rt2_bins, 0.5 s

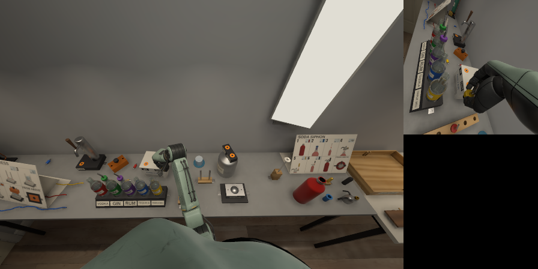R 187 540 249, 1 1 -100, -23 97 0, 18, tips 20 38 148, 28 76 150, 5 75 150, -16 70 145. Base. Head 51 46. Camera 81 62 982, 44 54 -72, 78 -63 0

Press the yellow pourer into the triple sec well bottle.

0 68 121 163 128 128 129 248 128 128 128 128 128 128 128 128 128 128 128 128 128 128 128 128 128
